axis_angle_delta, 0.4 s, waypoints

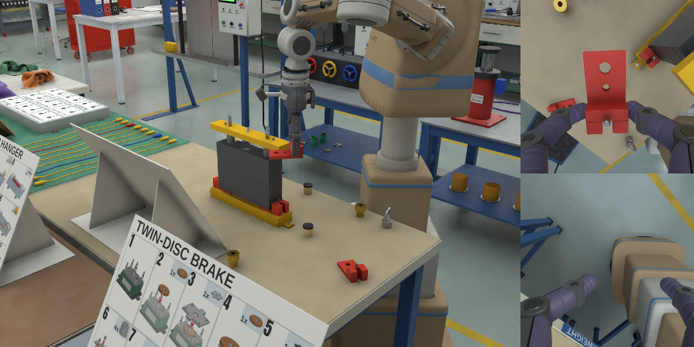R 303 -347 946, 0 0 -100, -100 0 0, 64, tips 0 -19 146, 0 62 147. L 310 341 1053, 0 0 -100, 9 -100 0, 33, tips 0 25 145, 0 -25 146. Base. Camera 324 1530 1510, 5 -91 -40, -100 -5 -1

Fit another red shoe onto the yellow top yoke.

right position: 0.0 0.0 0.0; rotation: 0.98 0.19 0.02 0.1; thumb: 0.0 0.0 -0.1; index: 0.0 0.0 0.0
left position: 2.3 -6.1 3.6; rotation: -0.01 0.01 -1.00 33.1; gripper: 1.8; thumb: 0.0 -2.8 -1.2; index: 0.0 4.1 -2.1
base: 0.0 0.0 0.0
